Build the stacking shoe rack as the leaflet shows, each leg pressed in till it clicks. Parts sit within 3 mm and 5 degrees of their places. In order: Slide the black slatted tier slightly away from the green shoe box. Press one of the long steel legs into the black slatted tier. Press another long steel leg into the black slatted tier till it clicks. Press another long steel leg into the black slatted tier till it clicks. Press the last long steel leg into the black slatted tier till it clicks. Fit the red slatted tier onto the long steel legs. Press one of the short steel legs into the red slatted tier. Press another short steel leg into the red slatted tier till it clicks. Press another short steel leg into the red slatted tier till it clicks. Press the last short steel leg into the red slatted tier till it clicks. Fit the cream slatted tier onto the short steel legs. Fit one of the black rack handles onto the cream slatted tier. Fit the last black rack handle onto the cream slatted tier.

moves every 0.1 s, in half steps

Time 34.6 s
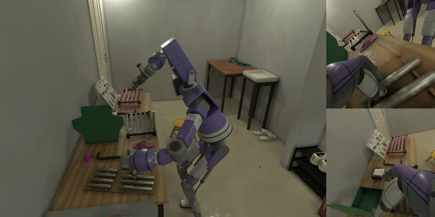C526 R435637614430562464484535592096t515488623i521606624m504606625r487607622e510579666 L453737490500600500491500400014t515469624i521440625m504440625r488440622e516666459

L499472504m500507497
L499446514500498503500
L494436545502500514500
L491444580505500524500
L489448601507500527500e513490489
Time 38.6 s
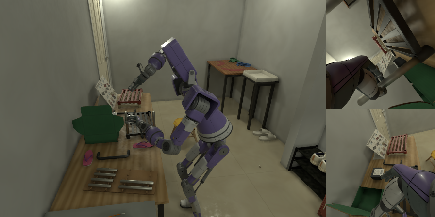C526 R435637614430562464484535592096t515488623i521606624m504606625r487607622e510579666 L426703605403500523477492403014t515469624i522439625m504440625r488441621e510698510

L500516500
L500510500
L500504500
hold
hold
Lt499468486i498519492m501508497r501506497
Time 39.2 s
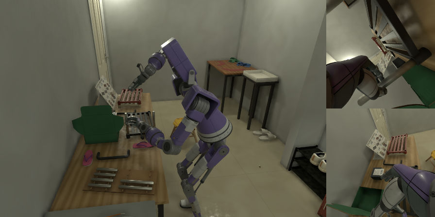C526 R435637614430562464484535592096t515488623i521606624m504606625r487607622e510579666 L426705605403500523477492403014t515469624i521440625m504440625r488441621e511698511

L500506500t504453472i498529485m501514493r501508496
L500510500t506447464i499533481m501516492r501509496
L500514500t507446463i500534481m501517492
L500514500
L500516500
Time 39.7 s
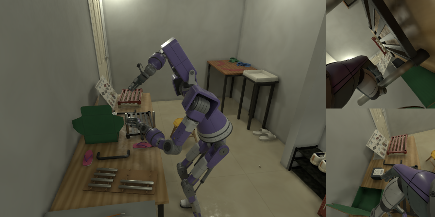C526 R435637614430562464484535592096t515488623i521606624m504606625r487607622e510579666 L426707605403499523477493403012t514468624i520440625m505440625r488442621e512699512

L501522498
L500526497
L500530497
L500532497t511446461m499518490r501507497
L500534497
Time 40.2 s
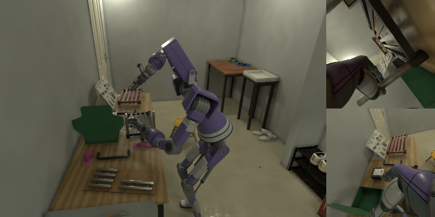C526 R435637614430562464484535592096t515488623i521606624m504606625r487607622e510579666 L426708605403498523477493403012t512468624i519440625m504441625r488442621e513700513

hold
hold
hold
L500510497t507467486i501518493m504509496r501503499
L501496498t500499500i500501500m500501500r500501500
L501496498t499501500i499499500m499499500r500499500
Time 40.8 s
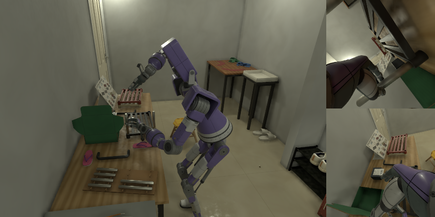C526 R435637614430562464484535592096t515488623i521606624m504606625r487607622e510579666 L426708605403500523477493403014t511470624i521440625m501441625r488442621e512699512

Lt499501500i499499500m498499500r500498500
Lt499500499i499498499m499498499r500497500
Lt499501499i500498499m499497499r500497500
Lt502507500i500491500m500492500r500491501
L503498500t504507500i501491500m502493500r500491501
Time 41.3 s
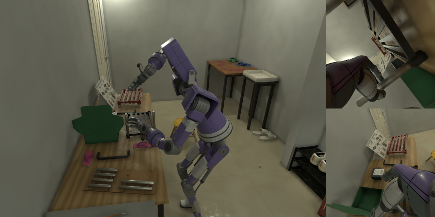C526 R435637614430562464484535592096t515488623i521606624m504606625r487607622e510579666 L426708605403500523477492403023t510474624i519435625m499436625r487437621e512699512

L524488495t504503501i502495501m503495501
L547478487500500497500i501500500
L559478476495498489500t501498500m502499500
L561484470491496479500i500501500
L551494468487494471500t501499500m501500500
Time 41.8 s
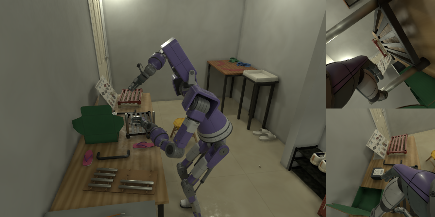C526 R435637614430562464484535592096t515488623i521606624m504606625r487607622e510579666 L437704601403508521478491403030t514476624i520431625m503430625r487431622e515699503

L538502468483494465500
L531506468483496465500
L528506468483496465500
L528508468483494465500
L526508467483494465500
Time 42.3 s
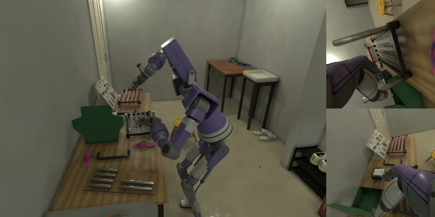C526 R435637614430562464484535592096t515488623i521606624m504606625r487607622e510579666 L446707592409540513479483404030t515476625i521431625m504431625r487431622e508692494

L525506459484494464500
L521506446487494463500
L513508423491494464500
L506508403496494465500
L500508391499492467500
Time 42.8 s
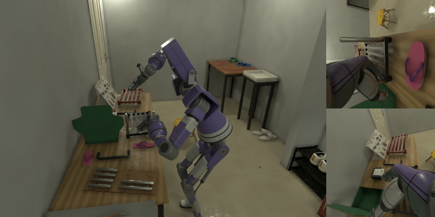C526 R435637614430562464484535592096t515488623i521606624m504606625r487607622e510579666 L452709577424565504478480405030t515476625i521431625m504431625r487431622e506684483

L497508392501492471500
L495506390502492474500
L496508389503492472500
L495508390503492472500
L495508388501492471500
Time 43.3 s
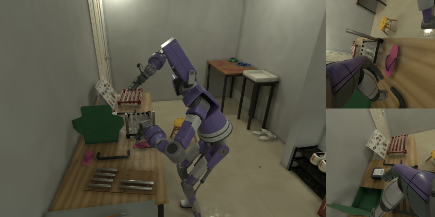C526 R435637614430562464484535592096t515488623i521606624m504606625r487607622e510579666 L452712545446584500480487403030t515476625i521431625m504431625r487431622e514671463

L496508389501494471500
L496508389503494472500
L497510392503492472500
L495510390501492471500
L497510392501492471500
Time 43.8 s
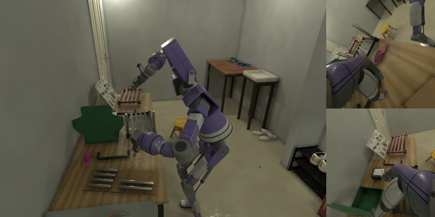C526 R435637614430562464484535592096t515488623i521606624m504606625r487607622e510579666 L452715515469595499484494402030t515476625i521431625m504431625r487431622e522662454

L496508389500492473500
L498510387500494473500
L497512392503494472500
L497520394502492474500
L496530406500494476500
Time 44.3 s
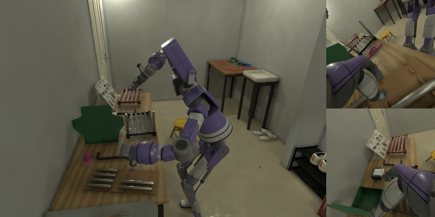C526 R435637614430562464484535592096t515488623i521606624m504606625r487607622e510579666 L452718486493600501489500401030t515476625i521431625m504431625r487431622e521660454

L498544442499496484500
L500550480
L500536500
hold
hold
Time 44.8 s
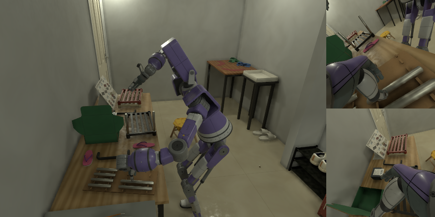C526 R435637614430562464484535592096t515488623i521606624m504606625r487607622e510579666 L452727479500600501491501400030t515476625i521431625m504431625r487431622e517663457

hold
L501514498
L501528498
L500536500
L497536500
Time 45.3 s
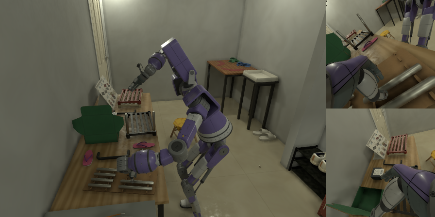C526 R435637614430562464484535592096t515488623i521606624m504606625r487607622e510579666 L453731479500600500491500400030t515476625i521431625m504431625r487431622e516665458

L500532500
L500524500
L500512500
L500504500
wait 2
Lt500495500i500505500m500505500r501505500
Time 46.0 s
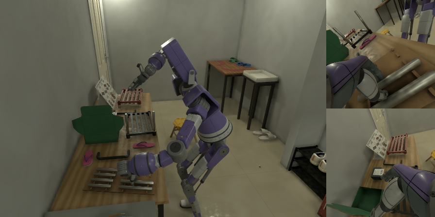C526 R435637614430562464484535592096t515488623i521606624m504606625r487607622e510579666 L452737479500600500491500400030t515476625i521431625m504431625r487431622e515667460

hold
Lt500494500i500505500m500505500r500505500
Lt500495500i500505500m500505500r500505500
Lt500495500i500505500m500505500r500505500
Lt500494500i500506500m500506500r500505500
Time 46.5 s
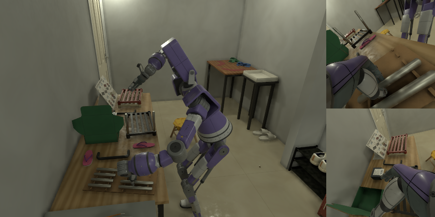C526 R435637614430562464484535592096t515488623i521606624m504606625r487607622e510579666 L453737479500600500491500400018t515470625i521437626m504437626r488438622e515667460

Lt500494498i500503499m501502499r500501500
Lt502483494i500508497m501504498r500502499
Lt503474490i500512495m501506497r500504498
Lt503472489i499515494m500508496
Li499516494m500509496
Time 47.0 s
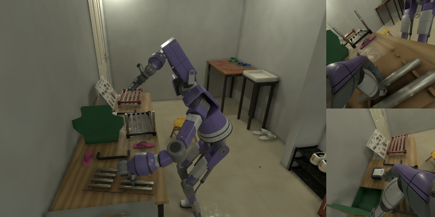C526 R435637614430562464484535592096t515488623i521606624m504606625r487607622e510579666 L452737479500600500491500400014t515468624i521439625m504439625r487439622e515667460

hold
L500500500r501504499
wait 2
L503476500e505484486
L512456501
L544460504
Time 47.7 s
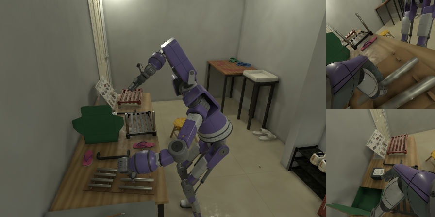C526 R435637614430562464484535592096t515488623i521606624m504606625r487607622e510579666 L453732479500600500491500400014t516468624i521439625m504439625r488440621e517665458

L579478510
L601490514
L604496513
L604500513
L605500512
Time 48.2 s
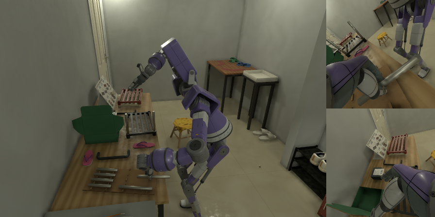C526 R435637614430562464484535592096t515488623i521606624m504606625r487607622e510579666 L477729482499600500491500400014t516468624i521439625m504440625r488440621e539656447

L607500513t500473489r500503499
L599500513
L581500511
L559500508
L530500502
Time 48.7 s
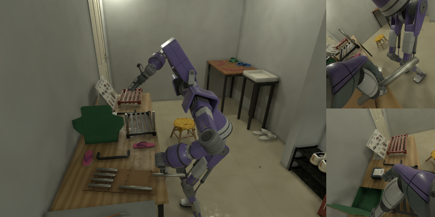C526 R435637614430562464484535592096t515488623i521606624m504606625r487607622e510579666 L502729485500600500491500400014t516468624i521439625m504440625r487440621e553641442

L510500500
hold
L500500500
hold
B498497497
B495493491
B491488484
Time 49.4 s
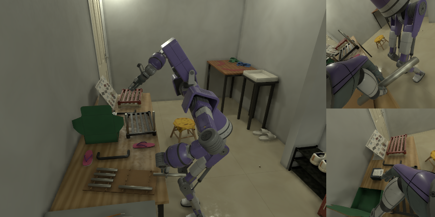C526 R436637616430562465485535592096t515488623i521606624m504606625r487607622e512579668 L502729487500600500490500400014t516468624i521439625m504440625r487440621e553640444

B488483477
B485478472
B482474466
Lt499473490r501504499 B479471461
B476469458
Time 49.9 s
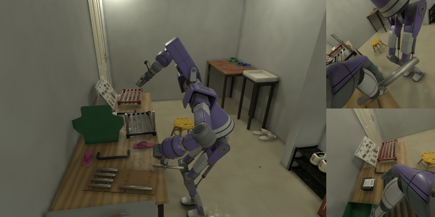C526 R449637643426562473496535593096t515488623i521606624m504606625r487607622e530579686 L500729507500600500479500402014t516468624i521439625m504440625r488440621e546640458

B474466455
B473464453
B473463451
B473463450
B473464451
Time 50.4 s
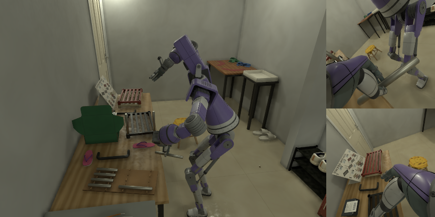C526 R473637677423562485510535593096t515488623i521606624m504606625r487607622e563579709 L502729535500600500464500407014t515468625i521439625m504440625r488440622e539640482

B473465452
B475467455
B477469459
B480472463
B483476468
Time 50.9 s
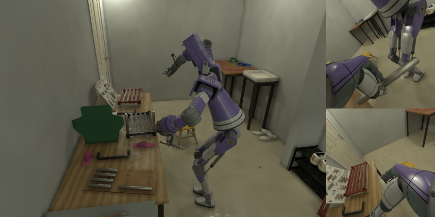C526 R506637711421562498526536590096t515488623i521606624m504606625r487607622e596579725 L510729566500600500448500414014t515468625i521439625m504440625r488440622e537640505

B485479472
B489484479
B492489486
B496494493
hold
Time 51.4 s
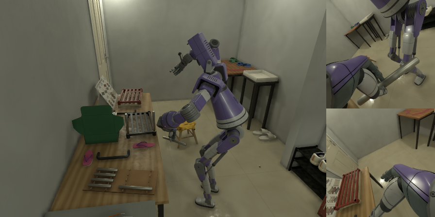C526 R520637723422562504533536588096t515488623i521606624m504606625r487607622e612579730 L514729578500600500442500418014t515468625i521439625m504440625r488440622e537640515

hold
hold
hold
hold
L491492526504500508500
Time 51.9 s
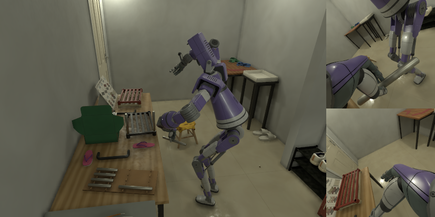C526 R520637723422562504533535588096t515488623i521606624m504606625r487607622e612579730 L514729578500600500442500418014t515468625i521439625m504440625r488440622e537640515

L483486554508498513500
L475480578512498521500
L470476592514498525500
L468472603517498527500
L469474601516498526500
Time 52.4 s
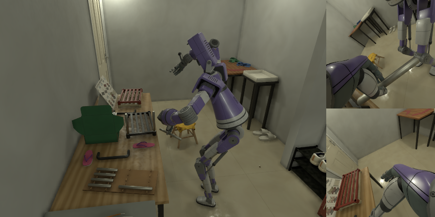C526 R520637723422562504533535588096t515488623i521606624m504606625r487607622e612579730 L506724598481598511444498417014t515468625i521439625m504440625r488440622e534647518

L469474601517498527500
L468474603517498527500
L469474601517498527500
L468474603516498529500t498473489m500507497
L466474601518496530500
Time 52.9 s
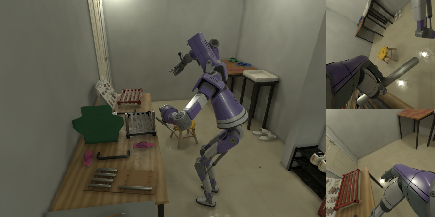C526 R520637723422562504533535588096t515488623i521606624m504606625r487607622e612579730 L497717626458588524446497416014t515468625i521439625m504439625r488440622e527661528

L465474600518496530500
L464476597517496532500
L462478596518496533500
L462478593520494534500
L463478592520494534500
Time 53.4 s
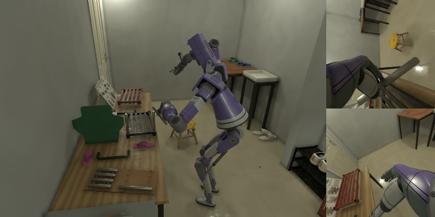C526 R520637723422562504533535588096t515488623i521606624m504606625r487607622e612579730 L486710652434567534451496413014t515468625i520439625m503439625r488440622e523677545

L462480593519494536500
L461480595519496536500
L461480595519496536500
L461480595519494536500
L460482597520494534500
